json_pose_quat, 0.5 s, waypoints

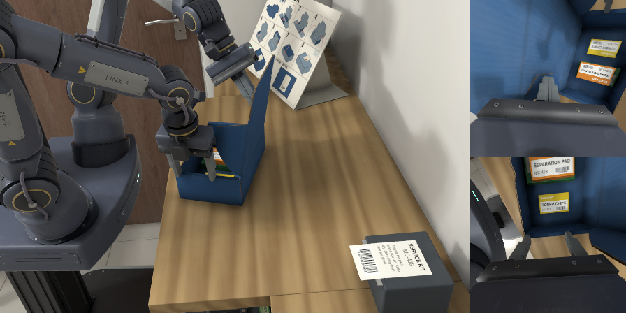R 376 -108 935, 3 15 -99, 98 -21 0, 70. L 507 43 1026, 47 -28 -84, -86 7 -51, 0. Base. Camera 562 -882 1507, -10 82 -56, 99 6 -8
{"right": {"position": [0.376, -0.108, 0.935], "rotation": [0.048, -0.777, -0.625, -0.061], "gripper": 0.070}, "left": {"position": [0.507, 0.043, 1.026], "rotation": [0.090, -0.624, 0.726, -0.273], "gripper": 0.000}, "base": [0.000, 0.000, 0.000]}

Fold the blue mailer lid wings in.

{"right": {"position": [0.375, -0.110, 0.921], "rotation": [0.117, -0.765, -0.616, -0.146]}, "left": {"position": [0.447, 0.040, 1.086], "rotation": [0.073, -0.627, 0.722, -0.284], "gripper": 0.005}}
